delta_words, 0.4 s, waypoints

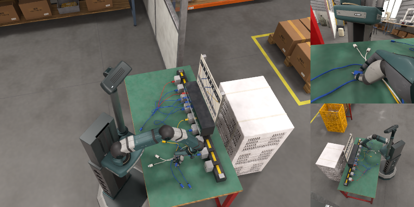R 122 1859 834, -26 82 -51, -89 0 46, 2, tips 18 32 125, 16 54 126, 6 43 68. Base. Camera 1874, -2 80 60, 100 2 0

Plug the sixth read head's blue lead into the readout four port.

R left 4 up 34 near 44 cw 6 close 2t502535484i507468482m500500496
